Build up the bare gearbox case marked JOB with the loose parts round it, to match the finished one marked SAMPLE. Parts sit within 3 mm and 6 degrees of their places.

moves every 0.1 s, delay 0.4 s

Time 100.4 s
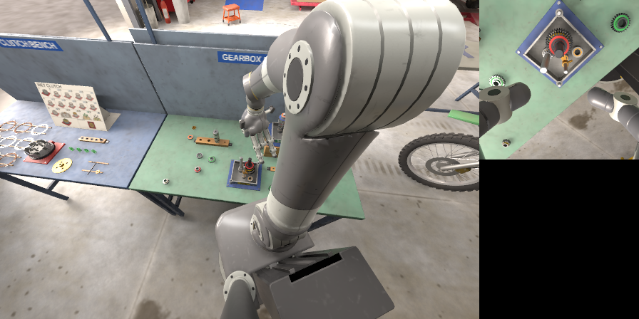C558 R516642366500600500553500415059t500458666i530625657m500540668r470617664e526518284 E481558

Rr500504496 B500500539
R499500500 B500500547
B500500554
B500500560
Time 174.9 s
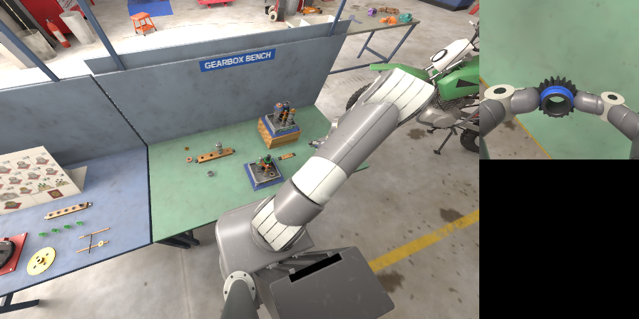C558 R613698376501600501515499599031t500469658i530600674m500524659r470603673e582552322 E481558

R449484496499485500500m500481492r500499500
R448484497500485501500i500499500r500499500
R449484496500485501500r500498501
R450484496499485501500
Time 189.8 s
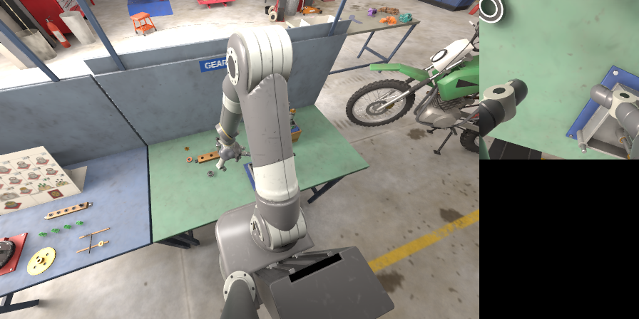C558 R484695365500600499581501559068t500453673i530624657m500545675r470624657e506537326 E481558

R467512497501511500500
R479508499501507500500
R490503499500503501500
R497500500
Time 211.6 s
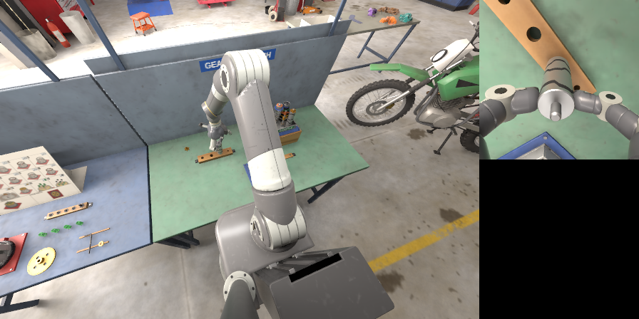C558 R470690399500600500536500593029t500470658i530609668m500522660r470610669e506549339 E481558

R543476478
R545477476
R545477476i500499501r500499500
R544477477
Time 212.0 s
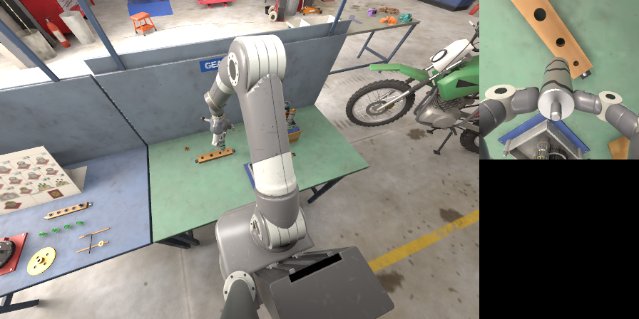C558 R480676395500600500536500593029t500470658i530600674m500522660r470606671e514537328 E481558

R544477477
R545477477r500497501
R545477476
R546478476r500495502
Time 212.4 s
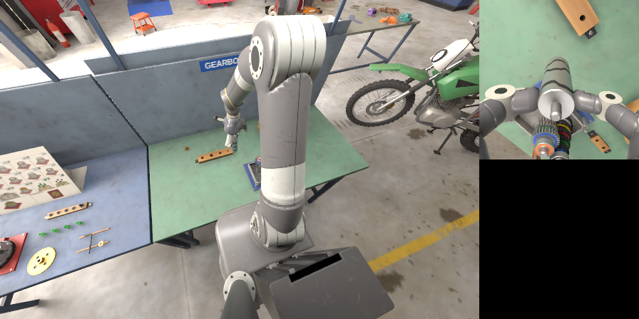C558 R499666384499600501536500593029t500470658i530595676m500522660r470603673e523528314 E481558

R546482477r500495502
R546492477
R546504476
R545516477
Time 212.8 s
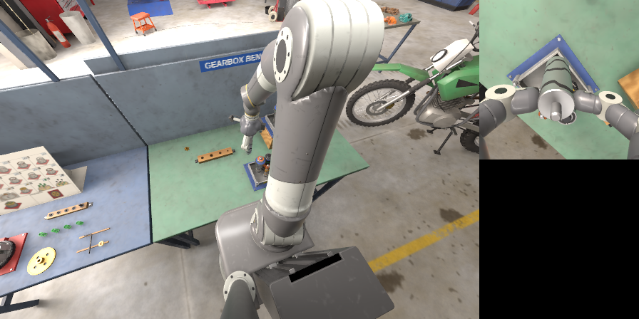C558 R519656374499600500536500593029t500470658i530595676m500522660r470600674e529521298 E481558

R543524478
R539531481
R533535483
R524534487
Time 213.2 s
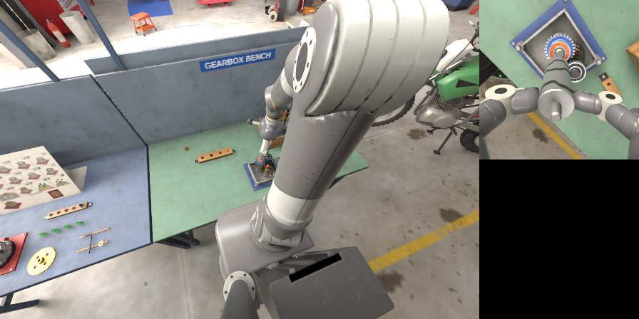C558 R539655363499600500536500593029t500470658i530595676m500522660r470596676e532520291 E481558

R515529493
R500524502
R487520510
R483514512
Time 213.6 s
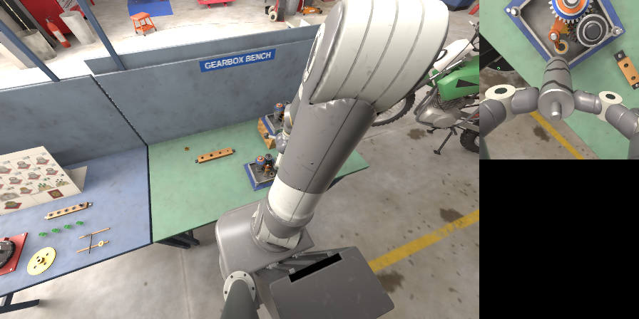C558 R555670355499600499536501593029t500470658i530595676m500522660r470596676e537522300 E481558

R486508509
R493503504
R498500501
hold
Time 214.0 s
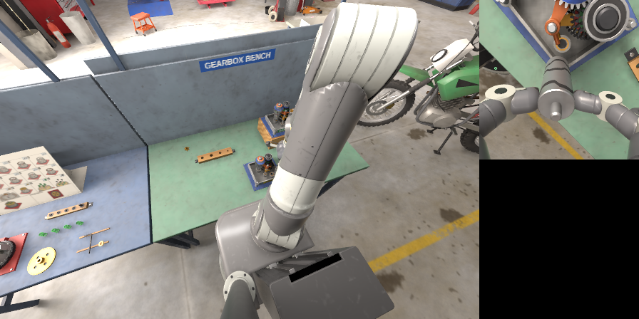C558 R554681356500600499536501593029t500470658i530595676m500522660r470596676e539526310 E481558

hold
R499503500
R498507500e503504506
R498509501500500499500e503505508
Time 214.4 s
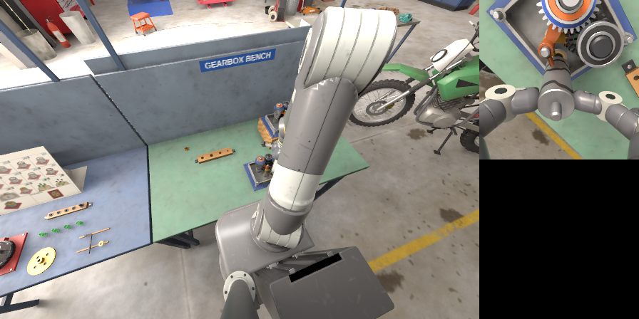C558 R551683358500600499536501593029t500470658i530595676m500522660r470596676e538527312 E481558

R499509500
R499510500
R500512499
R500510500
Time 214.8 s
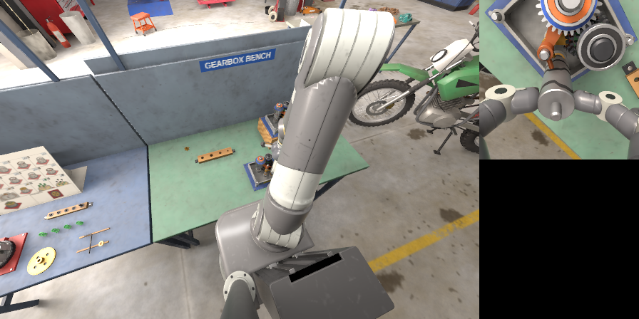C558 R551685359500600500536500593029t500470658i530595676m500522660r470596676e539528315 E481558

R500507500
R500503500
hold
hold
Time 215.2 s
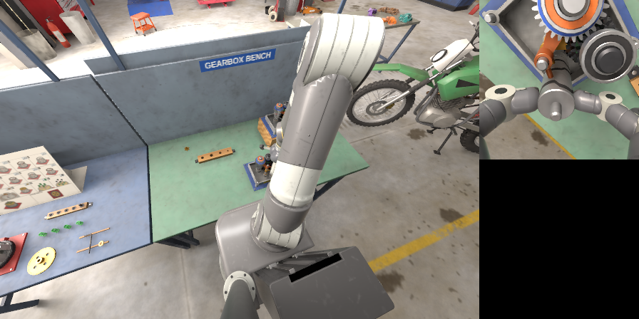C558 R551690359501600499536500593029t500470658i530595676m500522660r470596676e540531320 E481558

R500500500t500512495m500481490
Rt500504498m500493497
R500499500t500499500m500500501
R500497500t500498500m500501500
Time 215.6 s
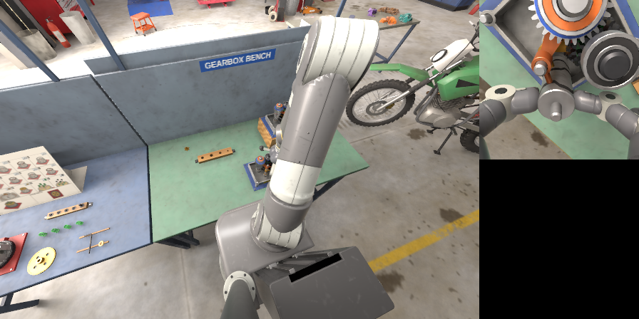C558 R551692359501600500536500593029t500470657i530595676m500522660r470596676e541532321 E481558

R499490500t500497500m500503500
R497481500t500496500m500503499
R489471503500501500500t500491505i500514492m500515504r500514493
R478467508500503500500t500489510i500519489m500515507r500517491
R466476513500505500500t500494507i500520488r500516490
R456489517499506501500t500498503i500517488m500504503r500515490
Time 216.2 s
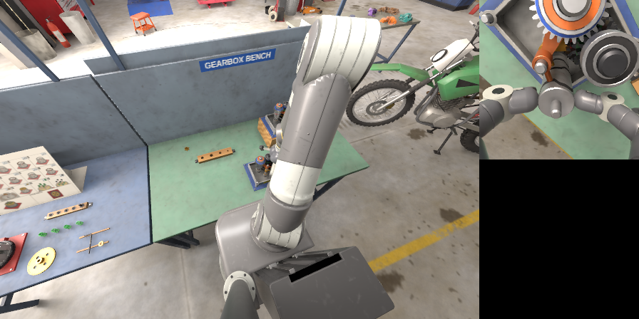C558 R551688359501600500536500593035t500467658i530595676m500525661r470596676e539529316 E481558

R451500519499506501500i500512491r500513490
R450507519500506500500t500499500r500510492
R451510518500506500500t500501499i500504497
R451511518500507501500t500500499r500503498
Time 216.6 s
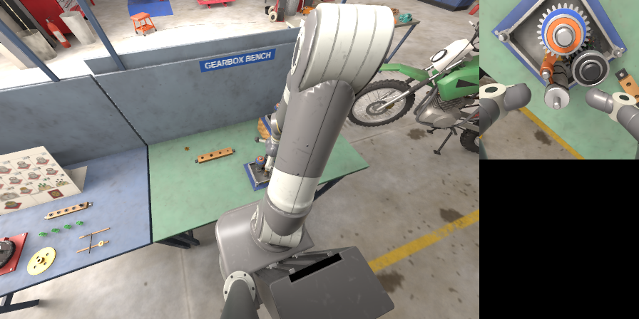C558 R539677363501600500541499591059t500458665i530614665m500540667r470612667e531525310 E481558

R451512519501507501500
R451511519501506501500i500501499
R451511518500506501500i500502498
R451511518500506500500
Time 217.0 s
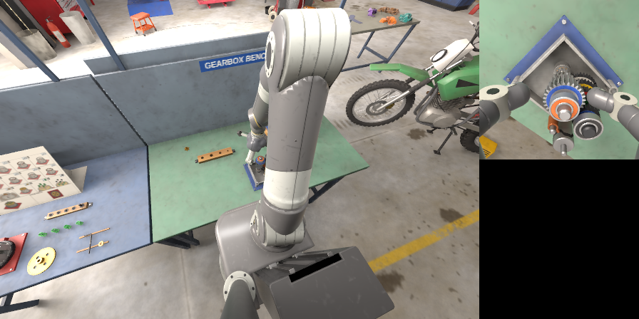C558 R517680372501600499550500587058t500458666i530624658m500540668r470623658e522530318 E481558

R451511518501506500500r500502498
R451511518501506501500
R451511518501506501500t500500501
R451511518501506501500
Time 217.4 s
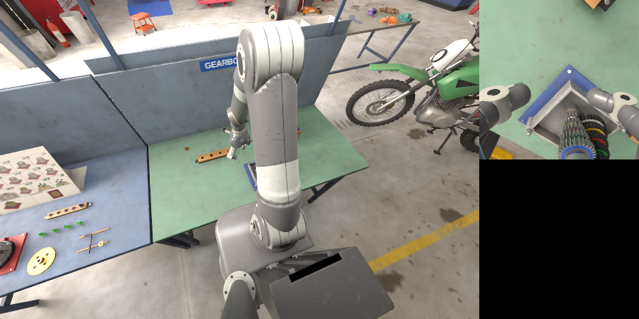C558 R496685380501600499559501581058t500458665i530623659m500540668r470623659e509537326 E481558

R451510518501506501500
R451510518501506501500
R452511519501506500500
R452511519501506500500e475528510
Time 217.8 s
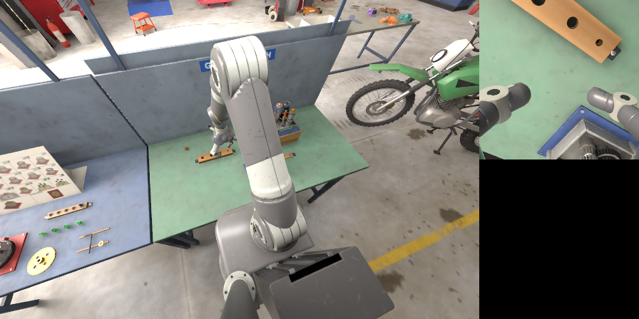C558 R474690388500600499566500575058t500458666i530623659m500540668r470623659e496546332 E481558

R451511518501506501500
R451511518501507501500
R452511518500507501500
R451511518501506501500
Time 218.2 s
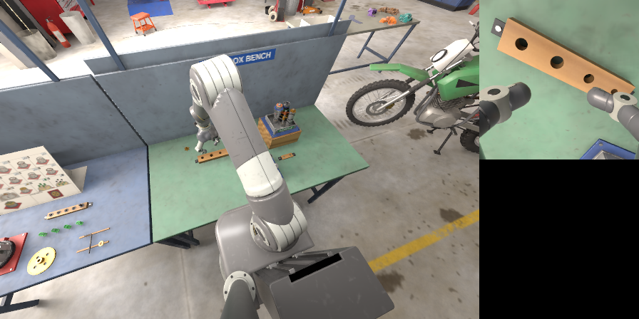C558 R452695396501600500573500568058t500458666i530623659m500540668r470623659e484557336 E481558

R452511518501506501500
R456510517501506501500
R466508514501504500500
R477505509501502501500
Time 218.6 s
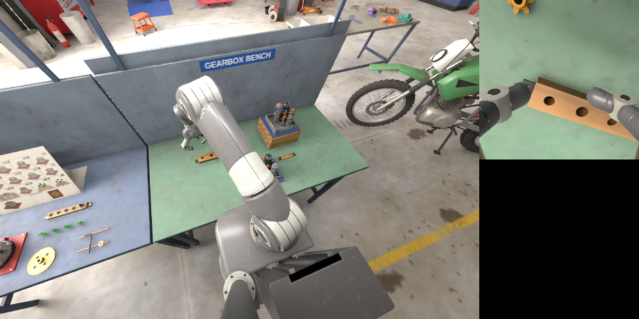C558 R430700405500600499580500560058t500458666i530623659m500540668r470623659e472574339 E481558

R490502504501501501500
R498500501
hold
hold
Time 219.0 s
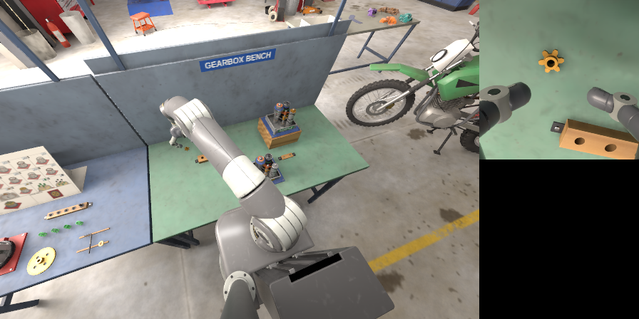C558 R413704411501600500584499554058t500458666i530623659m500540668r470623659e465590341 E481558

R501508501t500502497i500502498m500496494r500502498
R501516501t500505492m500495493
R501523500500501500500m500495494
R500525500m500496497
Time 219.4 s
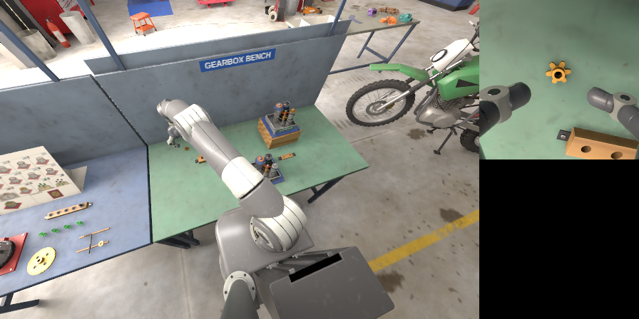C558 R411704412500600500585500553058t500458666i530623659m500540668r470623659e465591341 E481558

R500524500m500496499
R501521500t500501499m500496499
R501515501500500501500t500502501m500495500
R500509500t500503501m500495500
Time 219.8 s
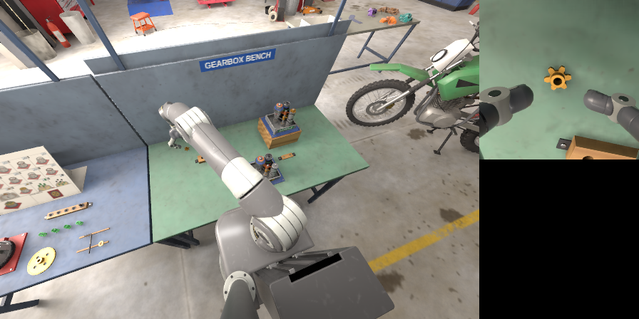C558 R411712412500600500585500553048t500463659i530622660m500534661r470622660e464597342 E481558

R500504500t500503501m500495500
R500503499t500503500m500496500
Rt500506500m500496500
Rm500496501
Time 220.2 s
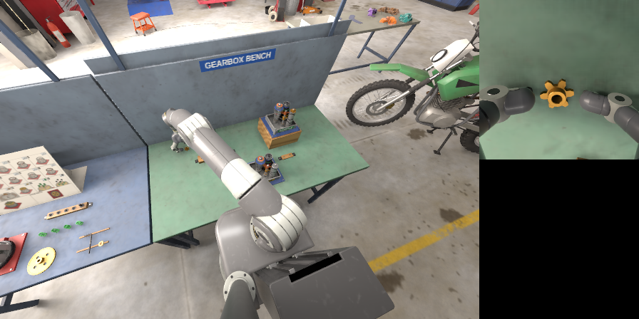C558 R412720412500600500585500553041t500465657i530622660m500529659r470622660e464602343 E481558

Rm500496501
Rt500504501m500496501
Rt500504501m500496501
Rt500504500m500499500
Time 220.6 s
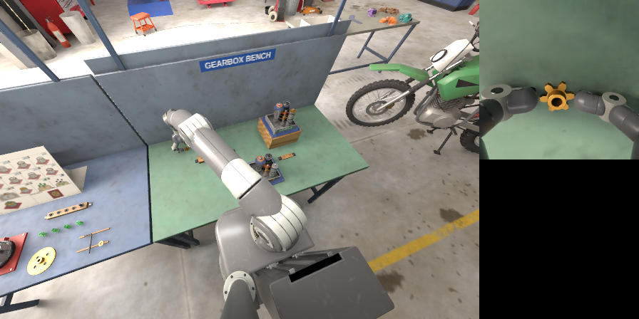C558 R411720412499600500585500553032t500469657i530622660m500524659r470622659e464602343 E481558

Rt500500499i500502498m500498499r500502498
Rt500501499i500499500m500495498r500499500
Rt500501499i500498502r500498502
Rt500503499i500497502r500497502
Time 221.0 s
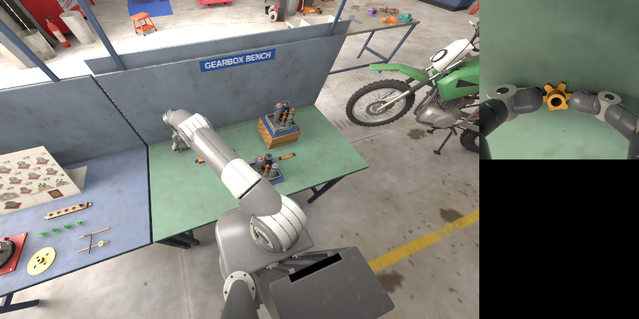C558 R411720412499600500585500553025t500473658i530622660m500521660r470622659e464602343 E481558

R500502499i500498502r500497502
R500499499
R500495498
R502485498t500504499i500499501m500494498r500500501
R506476497499499501500t500505499i500498501m500493498r500501500
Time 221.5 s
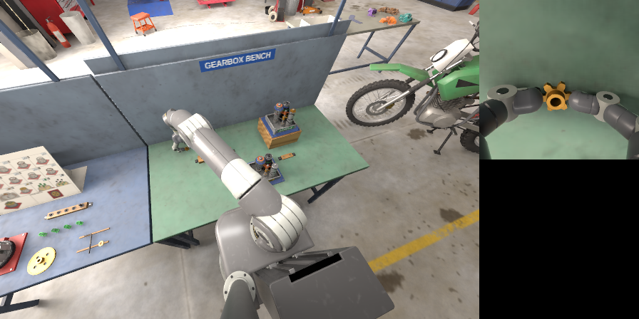C558 R412720412500600501585500553025t500472657i530619662m500520659r470619662e464602343 E481558

R516473495499498500500i500497502m500492497r500501499
R527477490500497500500t500506498i500497502m500491496r500498501
R538481486500495500500t500507497i500493505m500490495r500497502
R545484482499494500500t500508497i500492505m500489495r500499501
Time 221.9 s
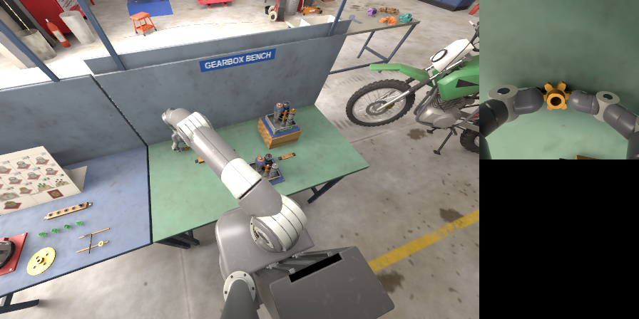C558 R413715412500600500585500553024t500473658i530617664m500520660r470614666e465596342 E481558

R549485481499494500500i500492505r500501500
R549485482499494499500i500494504r500500499
R549485482499494499500i500494504
R549486482499494499500
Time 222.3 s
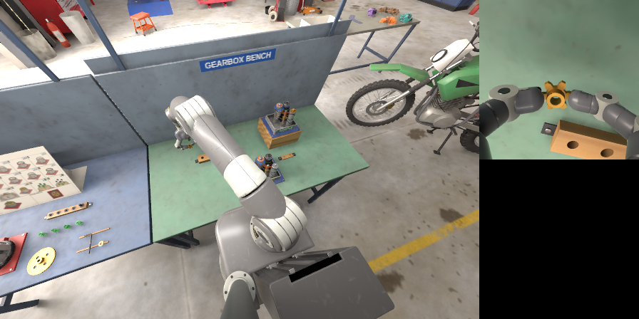C558 R426706407499600501581500558023t500473658i530611668m500519660r470609670e472575340 E481558

R549486482499494499500i500498501r500503498
R549485482499494499500e531471493
R548485482500494499500
R548486482500494500500
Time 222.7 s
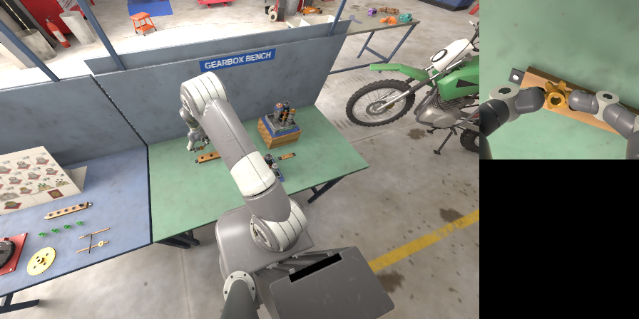C558 R447699398499600500576500565023t500473659i530603673m500520661r470604673e484558337 E481558

R549486482499494500500i500499500r500503498
R549486482499494499500
R548486482499494499500i500498501
R548485482499494499500i500496501
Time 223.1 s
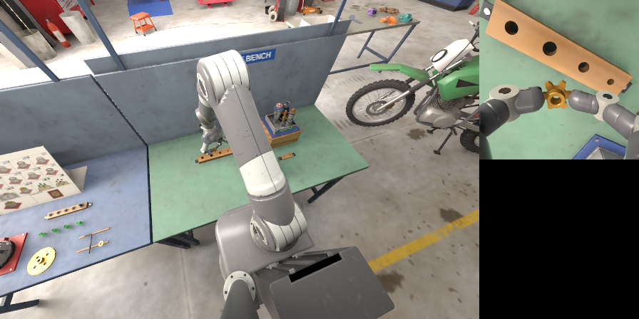C558 R469693390499600501569500572023t500473659i530602674m500520661r470605672e497546332 E481558

R549485483499494500500
R549486482499494500500
R549486482499494499500i500497501
R548486482499494499500
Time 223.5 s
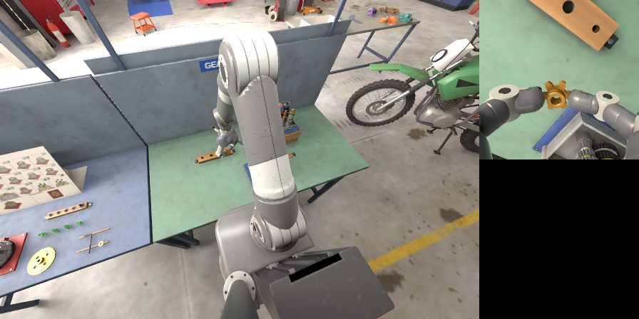C558 R490687382499600501562500579023t500473659i530600674m500520661r470605672e510536326 E481558

R548487482499494499500
R550489482499494499500
R550493482500494500500
R549498481500494500500
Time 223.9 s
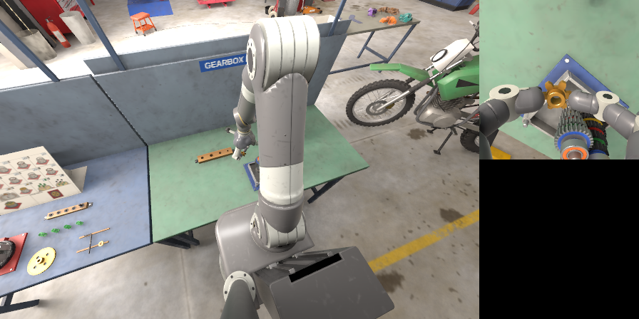C558 R512680374499600500554500584023t500473659i530596675m500520661r470605672e523529317 E481558

R546501483499495499500
R541503485499495499500
R530503489
R520502493500498500500
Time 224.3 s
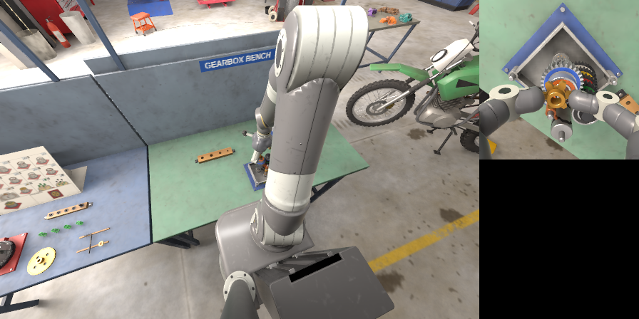C558 R534676366499600501546500589023t500473659i530594676m500520661r470605672e532525309 E481558

R509501497
R502500499
R500500500499500499500
hold
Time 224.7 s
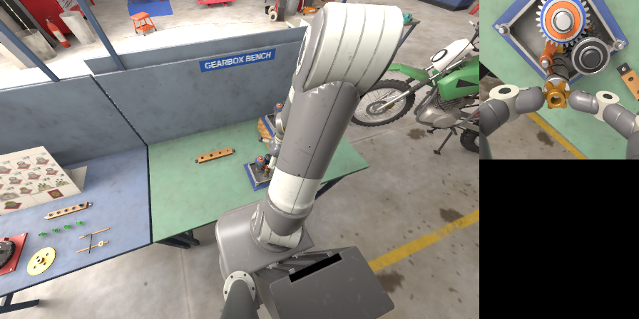C558 R549678360499600500540500592023t500473659i530594676m500520661r470605672e537525308 E481558

hold
R499503500501496500500
R499507500501492500500
R499510500500493500500
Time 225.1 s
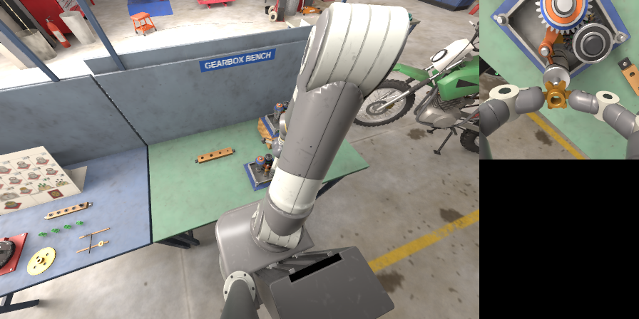C558 R551678359500600499539501592023t500473659i530594676m500520661r470605672e538525308 E481558

R499510500500495500500
R500510500
R500510499
R500509500
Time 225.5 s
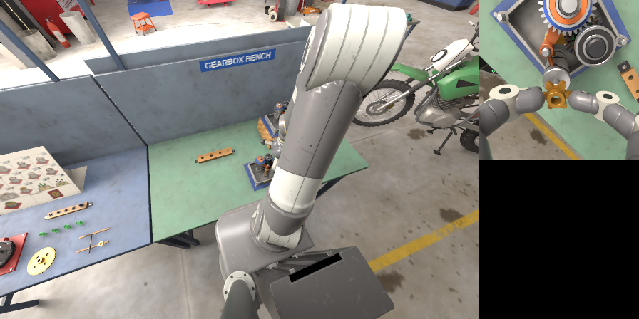C558 R551680359500600500532500595023t500473659i530594676m500520661r470605672e538526311 E481558

R500508500
R500504500501500500500
hold
hold
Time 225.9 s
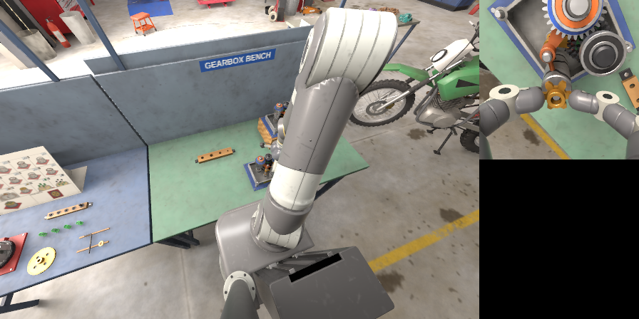C558 R550684359500600500529500596023t500473659i530594676m500520661r470605672e540528314 E481558

Rt500505498m500491496
R500500500t500502499m500497499r500501499
R500499500t500499500m500501500r500501500
R500497500t500498500m500502500
